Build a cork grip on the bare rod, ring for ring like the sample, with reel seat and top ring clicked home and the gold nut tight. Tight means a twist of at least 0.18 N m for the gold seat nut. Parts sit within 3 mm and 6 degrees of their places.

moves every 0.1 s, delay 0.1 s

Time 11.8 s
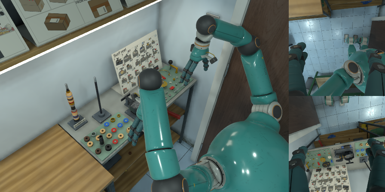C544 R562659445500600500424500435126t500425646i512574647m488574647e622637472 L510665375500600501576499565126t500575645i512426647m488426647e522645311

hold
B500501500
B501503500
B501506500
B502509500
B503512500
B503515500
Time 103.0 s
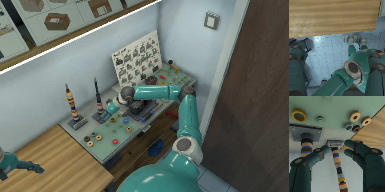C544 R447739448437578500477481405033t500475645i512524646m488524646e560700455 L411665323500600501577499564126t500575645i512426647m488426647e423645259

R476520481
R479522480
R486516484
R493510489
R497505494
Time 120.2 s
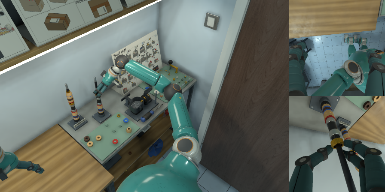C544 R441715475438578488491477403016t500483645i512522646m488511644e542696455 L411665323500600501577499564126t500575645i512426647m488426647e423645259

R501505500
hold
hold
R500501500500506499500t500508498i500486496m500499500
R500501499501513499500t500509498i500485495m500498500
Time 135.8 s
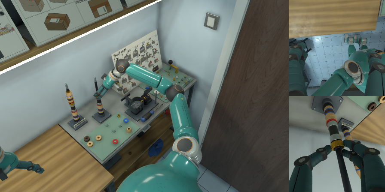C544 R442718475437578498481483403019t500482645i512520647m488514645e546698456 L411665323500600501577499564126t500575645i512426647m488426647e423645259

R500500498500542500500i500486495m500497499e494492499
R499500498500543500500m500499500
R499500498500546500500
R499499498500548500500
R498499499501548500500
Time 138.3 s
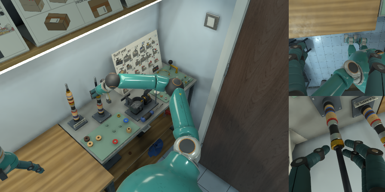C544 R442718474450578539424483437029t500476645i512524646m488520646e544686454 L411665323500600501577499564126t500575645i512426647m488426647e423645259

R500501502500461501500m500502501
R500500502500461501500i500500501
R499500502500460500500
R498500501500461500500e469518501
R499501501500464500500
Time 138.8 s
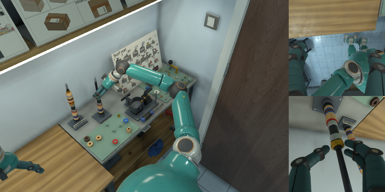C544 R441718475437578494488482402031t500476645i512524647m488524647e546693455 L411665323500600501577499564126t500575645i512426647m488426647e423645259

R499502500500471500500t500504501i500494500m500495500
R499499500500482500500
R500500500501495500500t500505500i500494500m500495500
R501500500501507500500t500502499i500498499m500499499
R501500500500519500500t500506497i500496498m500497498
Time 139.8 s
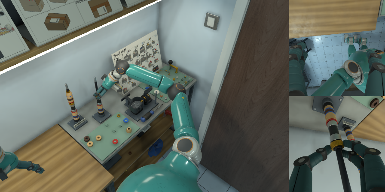C544 R441718475437578503475483405018t500482644i512520646m488512644e548695456 L411665323500600501577499564126t500575645i512426647m488426647e423645259

R500499498500540500500
R499499498500542500500t500511497i500487496
R499499498500546500500
R498499498500548500500
R498499499500549500500
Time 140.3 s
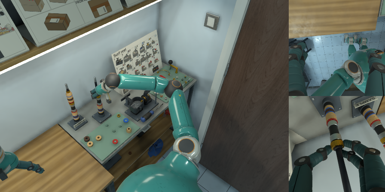C544 R442718474458578546415483451017t500482645i512520647m488511644e539689454 L411665323500600501577499564126t500575645i512426647m488426647e423645259

R498499499501547500500
R498500499501543500500
R498499499501534500500e460490481
R499499500500523500500t500510497i500488497e474486484 Le499499498
R500499500500511500500t500505499i500494499m500499500
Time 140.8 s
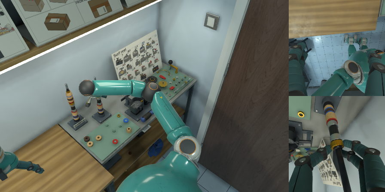C544 R442718474504577563405483528017t500482645i512520647m488511644e513686445 L411665323500600501577499564126t500575645i512426647m488426647e423645259

R500499500500500500500t500500499i500501500m500501500e502491498
R501499502500487500500t500499500i500502500m500502500e518488506
R502500502500473500500t500498499i500503499m500504500
R502501501499460500500t500497500i500504500m500505501
R502502501498451500500t500496500i500504500m500508501
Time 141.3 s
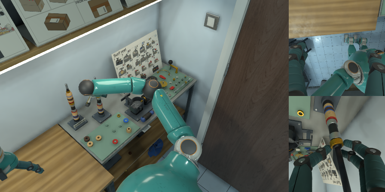C544 R442718474497577564403483517021t500479646i512522647m488512644e518681446 L411665323500600501577499564126t500575645i512426647m488426647e423645259

R502501502499449500500t500496500i500502500m500508502
R502500502499451500500i500499500m500507502
R501500502499453500500t500499500i500499500m500505501
R501500503499457501500
R500501503499460501500m500502500
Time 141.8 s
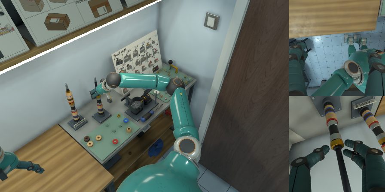C544 R442718474449578536428483433031t500475646i512524647m488521646e545686454 L411665323500600501577499564126t500575645i512426647m488426647e423645259

R500500502499461500500
R499500502500460500500
R498500502500460500500e479523501
R499501501500462500500e467525500
R499502501500465500500t500502500i500498500m500499501
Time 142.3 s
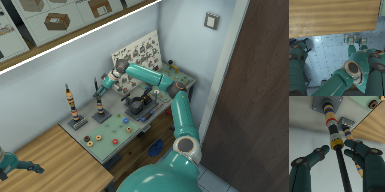C544 R441718475438578491492482402032t500475646i512524647m488523646e545695455 L411665323500600501577499564126t500575645i512426647m488426647e423645259

R499501500500474500500t500505500i500495500m500496501
R499499499500485501500t500505500i500495500
R500500500501494500500t500505500i500495500m500494500
Rt500502499i500499499m500498499
R500500500500500500500t500506497i500496498m500496498
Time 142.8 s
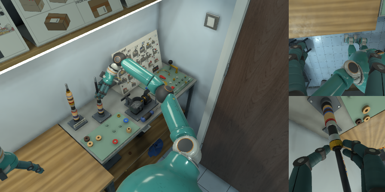C544 R441718475446577467532482407025t500478646i512520647m488519647e531697454 L411665323500600501577499564126t500575645i512426647m488426647e423645259

Rt500510496i500493497m500494497
Rt500511496i500492497m500494497
R501500500500505500500t500512496i500491497m500494498
R501500499500513499500i500490497
R502500499501523499500i500489497m500497500
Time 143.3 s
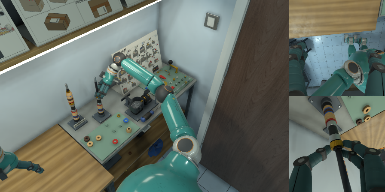C544 R441718475445577468529482406018t500481645i512520646m488512644e532698454 L411665323500600501577499564126t500575645i512426647m488426647e423645259

R502500499501533500500t500512496
R502500498500539500500
R502501498500540500500i500488497m500497499
R501500498500540500500e513485499
R500500498500541500500
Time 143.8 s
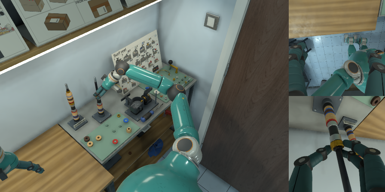C544 R441719475438578505471483406017t500481645i512520646m488512644e547697456 L411665323500600501577499564126t500575645i512426647m488426647e423645259

R500500498501542500500e484495499
R499500498501545500500
R499500498500547500500
R498500498500548500500
R498500499501548500500
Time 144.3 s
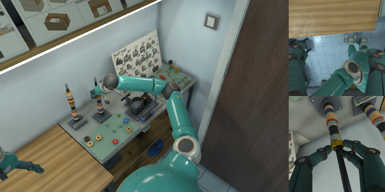C544 R442719474461578549411483457017t500482645i512520647m488511644e536692454 L411665323500600501577499564126t500575645i512426647m488426647e423645259

R498500499501545500500e447490482
R498500499501539500500e455484480
R499500499501529500500e467483483
R499499500500519500500t500508497i500490497e480486487
R500499500500506500500t500503499i500497499m500499500
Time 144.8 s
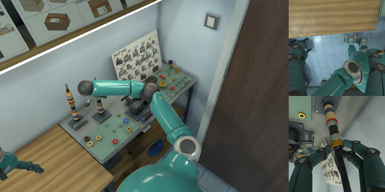C544 R442719474506577563406482531017t500482645i512520647m488511644e512686445 L411665323500600501577499564126t500575645i512426647m488426647e423645259

R501499500500495500500t500499500i500501500m500501500e508491502 Le499500499
R502500501500481500500t500498500i500502500m500503500e525490510
R502500501500467500500t500497500i500503500m500504500
R502501501499456500500t500496500i500504500m500505501
R502500502499450500500t500497500
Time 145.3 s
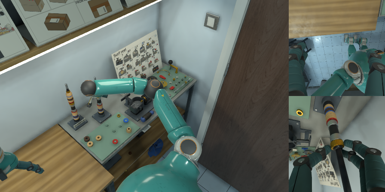C544 R442719474493577563402483511022t500479645i512523647m488513644e520682448 L411666323500600501577499564126t500575645i512426647m488426647e423646259

R502501503499449500500i500501500m500506501
R501500502499451500500t500499500i500499500m500507501
R501500502499455500500t500499500
R500500503499459501500m500505501
R500500503499460501500
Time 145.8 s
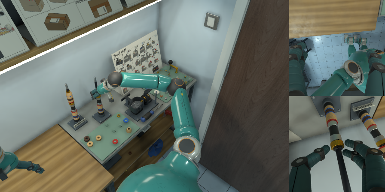C544 R442719474447578533432483429030t500476645i512525647m488521646e547687455 L411665323500600501577499564126t500575645i512426647m488426647e423645259

R500501502500460500500
R499500502500460500500
R498500501500461500500e474520501
R499501501500463500500
R499502501500468500500t500505500i500494499m500496500
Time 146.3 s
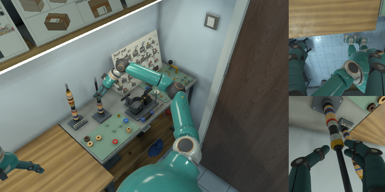C544 R441718475438578488498482402031t500475645i512524647m488523646e544695455 L411665323500600501577499564126t500575645i512426647m488426647e423645259

R499500500500479501500
R500500499500491500500
R501500500501504499500t500499500i500500501m500496500
R500500500501515499500t500503499i500499500m500499500
R501501499501527500500t500508497i500495498m500496499
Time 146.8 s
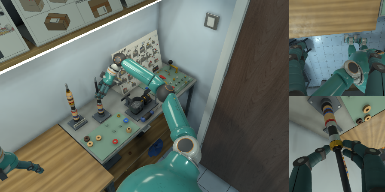C544 R441719475445578470527482405025t500478646i512520647m488519646e534697454 L411665323500600501577499564126t500575645i512426647m488426647e423645259

R501500499501536500500t500513496i500490497m500493498
R502500498500539500500t500512496i500490497e529491501
R501499498500540501500t500512496i500489497m500494498
R500499498500540501500i500487496
R500499498500540500500
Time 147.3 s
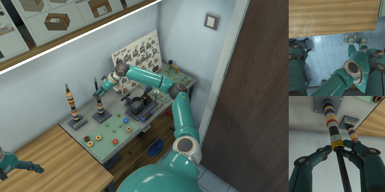C544 R442719475438578510465483408018t500482645i512520647m488514645e549694456 L411665323500600501577499564126t500575645i512426647m488426647e423645259

R499499498500542500500
R499499498500545500500
R499499498500547501500
R498499498500548500500
R498499499500547500500
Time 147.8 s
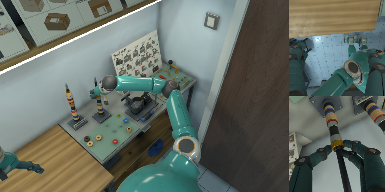C544 R442719474464578551409482462018t500482645i512520647m488513645e536689454 L411665323500600501577499564126t500575645i512426647m488426647e423645259

R498499499501544500500
R498499499501537500500e456489480 Le500500500
R499499500500527500500e470486484
R500499500500516500500e482488488 Le499500499
R500499501500507500500
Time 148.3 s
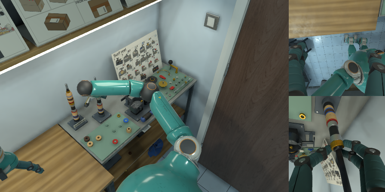C544 R442719474507578563407483533018t500482645i512520647m488513644e511685444 L411665323500600501577499564126t500575645i512426647m488426647e423645259

R500499500500502500500
hold
R501499501
R501498501500499500500t500507498i500492498m500499500
R501498501500496500500t500501500i500499500m500499500
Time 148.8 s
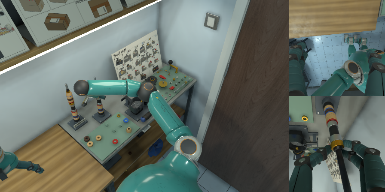C544 R442719474511578562409483538018t500482645i512520647m488513644e509684443 L411665323500600501577499564126t500575645i512426647m488426647e423645259

R502498501500490500500t500499500i500501500m500501500e515490505
R502499501500478500500t500498500i500502500m500503500
R502500501499466500500t500496499i500503499m500505500
R503502501499457500500
R503502502499452500500i500503500m500503500
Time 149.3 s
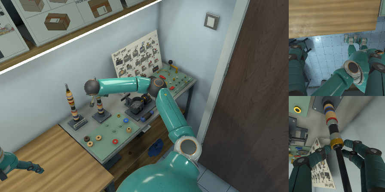C544 R442719474486578561402483499024t500478645i512523647m488516645e521681448 L411665323500600501577499564126t500575645i512426647m488426647e423646259

R502501502499450500500t500499500i500501500
R501500502499451500500
R501500502499455500500m500502500
R500500502499459501500t500499501i500499500m500503501
R499501502500461501500m500504502
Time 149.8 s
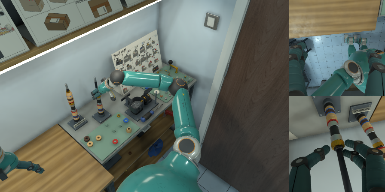C544 R442719475444578528438483423028t500477645i512525646m488519645e547687455 L411665323500600501577499564126t500575645i512426647m488426647e423646259

R499501502500461500500m500504502
R499500502500462500500t500499500m500503501e488519502
R499500501500464500500
R499501501500469500500t500504500i500496500m500496500
R499500500500479501500t500505500i500495500
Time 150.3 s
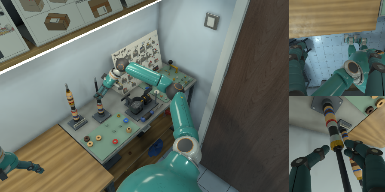C544 R442719475439578485502482402031t500475645i512524646m488523646e545695456 L411665323500600501577499564126t500575645i512426647m488426647e423646259

R500500500500490500500
R501500500501502500500t500502500i500495500m500496500
R500500499501513500500t500503499i500498500m500499500
R501500499500525499500t500507498i500496499m500497499
R501500499500533500500t500510497i500494498m500495498
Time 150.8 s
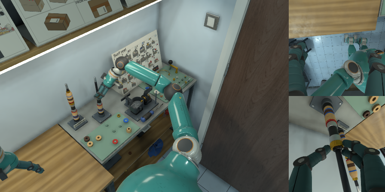C544 R441719475439578485502483402023t500479646i512520647m488518646e542696455 L411665323500600501577499564126t500575645i512426647m488426647e423646259

R501500498501538500500
R501500498500540500500t500510497i500490497m500494499
R500500498500541500500t500511496i500488496m500495498
R500500498500542500500t500512495m500494498
R499499498500544500500i500487495
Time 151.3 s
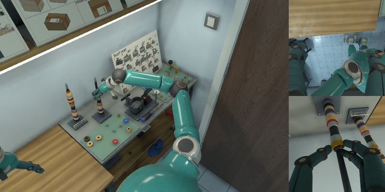C544 R442719474445578530435483426018t500482645i512520647m488513645e548691455 L411665323500600501577499564126t500575645i512426647m488426647e423646259

R499499498500545500500t500511496i500487496m500496499e461488494
R498499499500545501500t500507498i500490497m500498500
R498499499501545501500m500499500
R499499499501543500500t500509497i500489497
R499499500500539500500t500510496m500497498e454492481
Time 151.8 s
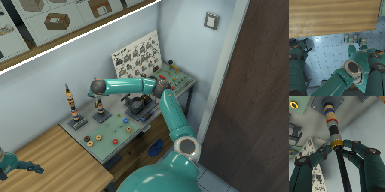C544 R442719474485577561402482498019t500481645i512520647m488513645e527686451 L411665323500600501577499564126t500575645i512426647m488426647e423646259

R499499500500530500500e464489482
R500499500500520500500t500510496i500487496m500497499e477489486
R500499501500511500500t500511495m500497499
hold
Ri500486495
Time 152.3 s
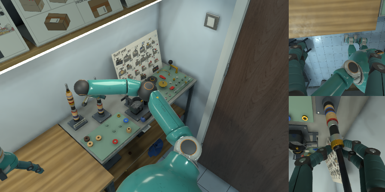C544 R442719474512578562409483539018t500482645i512521647m488512645e510682443 L411665323500600501577499564126t500575645i512426647m488426647e423646259

Rt500511496
Rt500510497i500487496
R501499500500499500500t500504499i500494499m500499500
R501499501500497500500t500499500i500501500m500501500
R501500501499488500500t500498500i500502500m500502500
R502501501498476499500t500497500i500503500m500503500e526497513
R502501501498465497500t500496499i500504499m500505500
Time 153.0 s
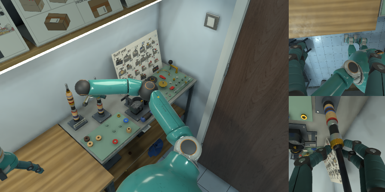C544 R442719474507578563407483531020t500480645i512522647m488513645e512682444 L411665323500600501577499564126t500575645i512426647m488426647e423646259

R502502500497456496500t500495500i500504500m500508501
R502502501498451495500m500508501
R502501502499449496500i500499500m500507502e550505512
R501501501499451496500t500498500
R501500501500453496500m500503501
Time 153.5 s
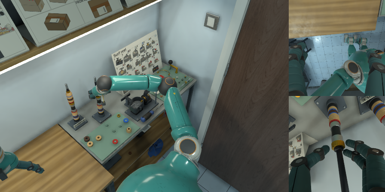C544 R442719474465580549412490453032t500475645i512526647m488522646e536683453 L411665323500600501577499564126t500575645i512426647m488426647e423645259

R501501502501455496500t500499500i500499500
R501501502501456496500
R500501502502457497500
R499501502502461498500e495508502
R500501501502467499500
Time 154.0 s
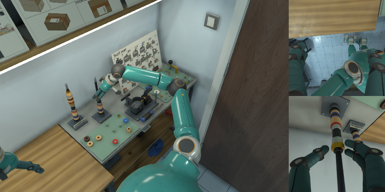C544 R442720474445583510477497403034t500474645i512525647m488525647e546688455 L411665323500600501577499564126t500575645i512426647m488426647e423645259

R500500501502476499500
R500500500502485499500
hold
hold
R500501501t500501500i500498500m500498500
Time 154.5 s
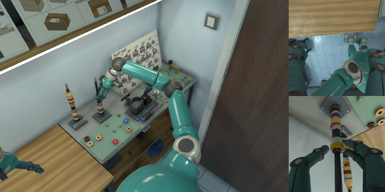C544 R442720474446584492515500401034t500474645i512525647m488525647e542691455 L411665323500600501577499564126t500575645i512426647m488426647e423645259

R499502502t500504500i500495500m500495500
R499502501500501500500i500495500m500495500
Rt500504501i500495500m500495500
R501500500500502500500t500504501i500499500m500495500
R501500500500505500500t500504500m500495500
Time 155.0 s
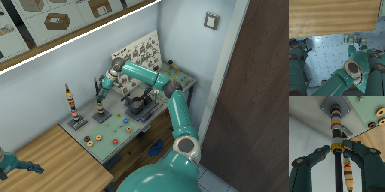C544 R442720475446584492515500401026t500478645i512521647m488520647e541691455 L411665323500600501577499564126t500575645i512426647m488426647e423645259

R500500500500510500500t500501499i500498499m500499499
R500500500500515500500t500512495i500489496m500490496
R501499499500517500500t500522490i500480493m500482493e507492500
R500499499500517500500t500529485i500475490m500476490
R500499500500517500500
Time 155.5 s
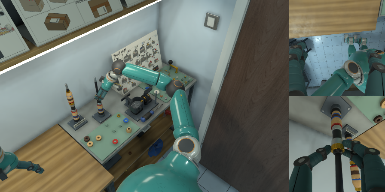C544 R442720474446584503494500400020t500481645i512519646m488518646e544689455 L411665323500600501577499564126t500575645i512426647m488426647e423645259

R500498500501518500500t500526487i500479491m500479491
R500498500501518500500t500519492i500483494m500483494
R500498500500517501500t500521490i500481493m500481492
R500498500500518501500t500524488i500479491m500479491
R500498500500518500500t500527486i500476490m500476489e493492498
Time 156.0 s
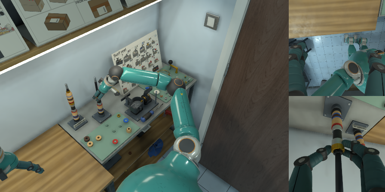C544 R442721474450584521462500408019t500482644i512518646m488518646e545686454 L411665323500600501577499564126t500575645i512426647m488426647e422645259

R500497500500518500500
R500497500500518500500i500477490
R500497500500518500500
R500497501500518500500
R499497501501518501500
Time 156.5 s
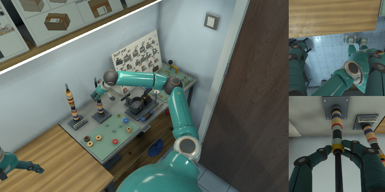C544 R442721474459584536434500425019t500482644i512517646m488518646e540683453 L411665323500600501577499564126t500575645i512426647m488426647e423645259

R499497501501519501500
R500497501500519500500e484492495
R500497501500518500500
R500497501500512500500
Ri500479492
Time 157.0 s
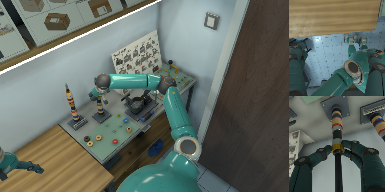C544 R442721473473584547414500450019t500482644i512517645m488518646e532681451 L411666323500600501577499564126t500575645i512426647m488426647e423646259

R500497502500502501500
hold
R500500500500500500500
hold
hold
